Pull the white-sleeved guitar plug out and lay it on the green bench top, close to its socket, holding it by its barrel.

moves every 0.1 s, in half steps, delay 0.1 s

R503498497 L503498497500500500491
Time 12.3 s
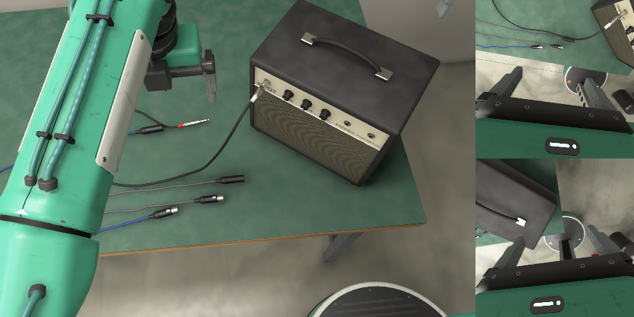C565 R590614364500600500600500510110e674574328 L469622329500600500600500510110e457579237

L512500505500504500500
L526506521500512500482
L544514537500522500500
L558518552500528500484
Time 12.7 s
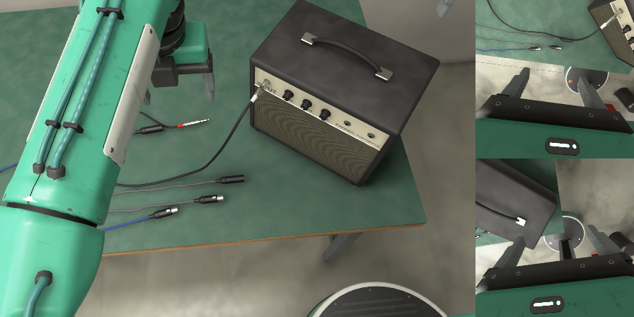C565 R590614364501600500600499510110e674574328 L475624334501600500600499499075e459577241

L566522558500532502500
L569526562502534501484
L566528558502536500500
L566530558502536500488
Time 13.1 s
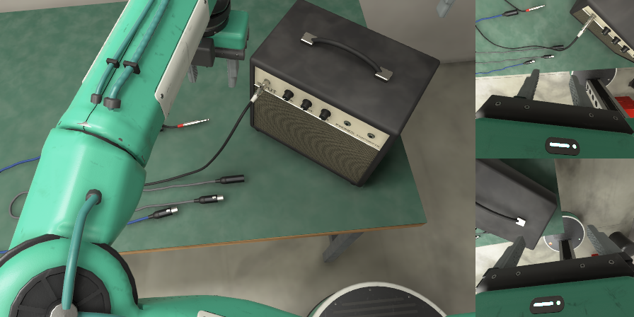C565 R590614364501600500600499510110e674574328 L489630347500600500597500474044e465572255

R501498498 L563536557500534500500
L563542555500534500500
L555546546502532500500
L542548535502528500500
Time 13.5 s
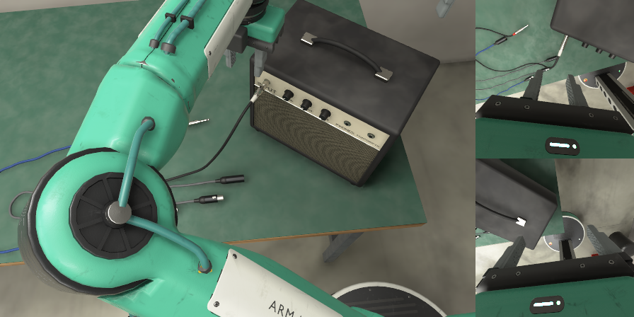C565 R590614364501600500600499510110e674574328 L501640358500600500588500453042e471571269

L526542521502522500500
L515536511502516500500
L507522502502510500500
L504508499
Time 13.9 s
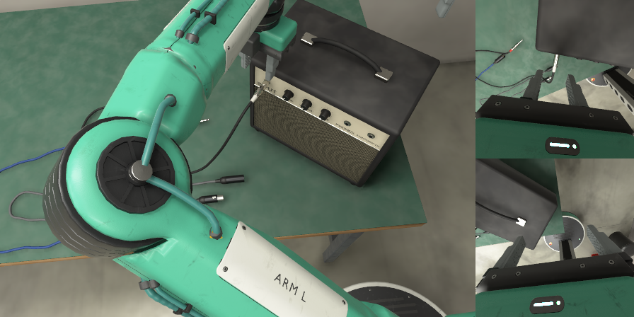C565 R590614364501600500600499510110e674573328 L503647361500600500583500444042e472573274

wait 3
L501498498
hold
L503496495
hold
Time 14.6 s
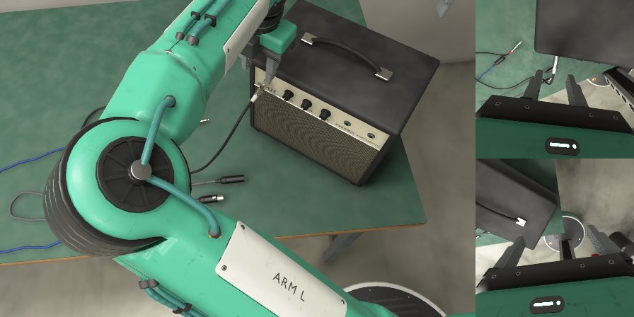C565 R590614364501600500600499510110e674574328 L503647361500600500583500444042e471573274

hold
hold
L507526504
L511554510500498500500
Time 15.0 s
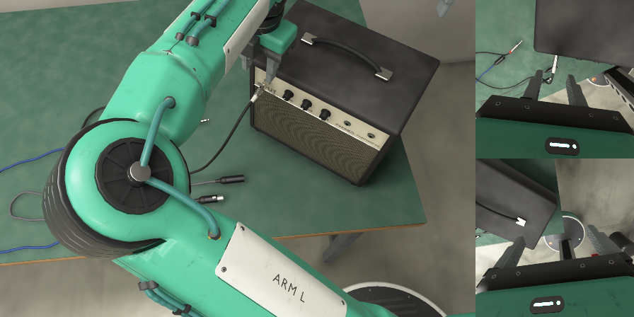C565 R590614364501600500600499510110e674573328 L503647361500600500583500444042e472574274

L510570508
L507568504
L504552499500500500500
L503534497
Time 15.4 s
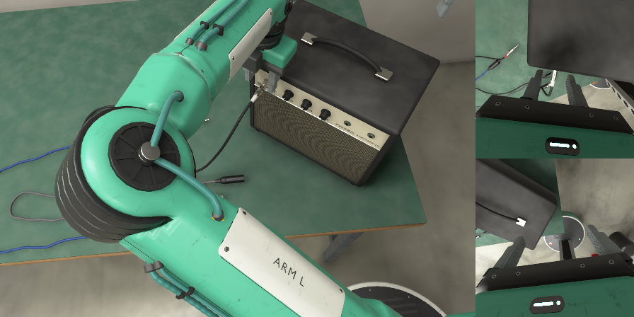C565 R590614364501600500600499510110e674574328 L505661362500600500583500445042e472578279

L501516498500498500500
hold
L502498500500500500500
L504496499500500500460
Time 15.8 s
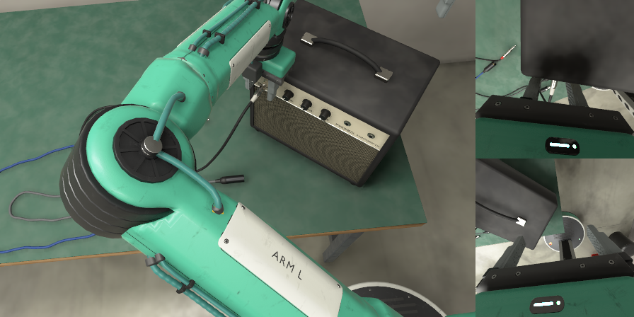C565 R590614364501600500600499510110e674573328 L505664362500600500584500445042e472579280

L503496497500500500460
L501498498500500500471
L501498498
hold
